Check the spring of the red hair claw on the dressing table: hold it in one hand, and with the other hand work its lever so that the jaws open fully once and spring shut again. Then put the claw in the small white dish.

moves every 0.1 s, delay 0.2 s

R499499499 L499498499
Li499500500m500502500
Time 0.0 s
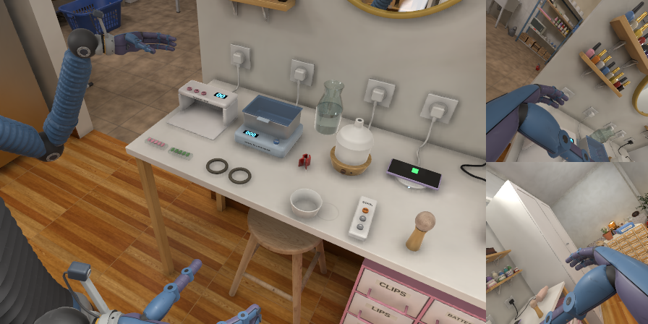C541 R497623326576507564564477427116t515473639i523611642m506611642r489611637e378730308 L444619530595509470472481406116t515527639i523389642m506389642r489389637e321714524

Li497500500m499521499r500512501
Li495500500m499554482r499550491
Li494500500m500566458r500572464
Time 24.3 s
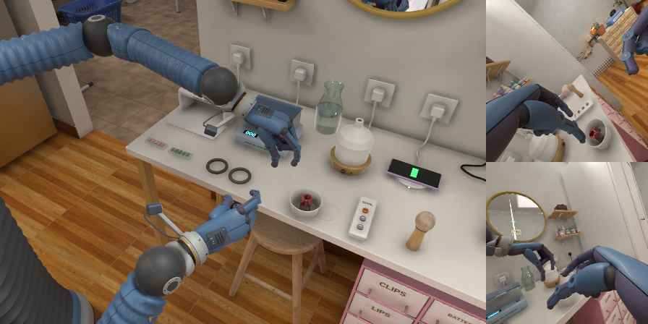C541 R504643391526530592590459488029t515510644i515572642m506536578r491532570e395713284 L530643420535593490415536539020t516485645i515434643m506465578r491468571e401605519

hold
hold
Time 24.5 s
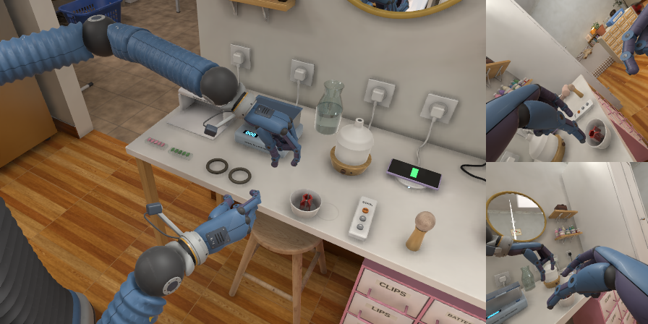C541 R504643391526530592590459488029t515510644i515572642m506536578r491532570e395713284 L530643420535593490415536539020t516485645i515434643m506465578r491468571e401605519

hold
hold
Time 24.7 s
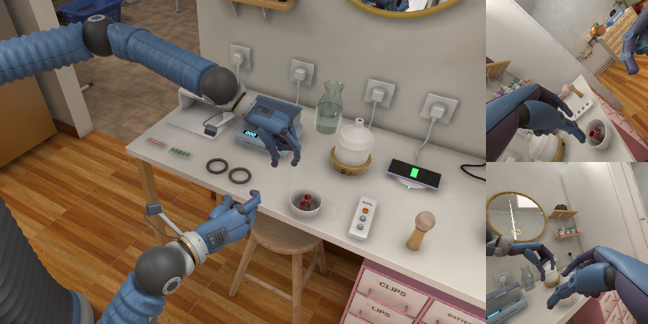C541 R504643391526530592590459488029t515510644i515572642m506536578r491532570e395713284 L530643420535593490415536539020t516485645i515434643m506465578r491468571e401605519

hold
hold
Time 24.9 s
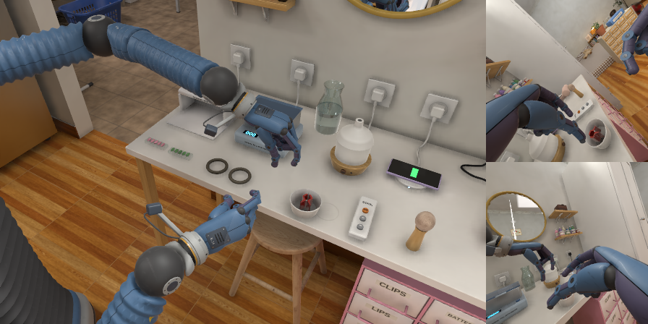C541 R504643391526530592590459488029t515510644i515572642m506536578r491532570e395713284 L530643420535593490415536539020t516485645i515434643m506465578r491468571e401605519

done
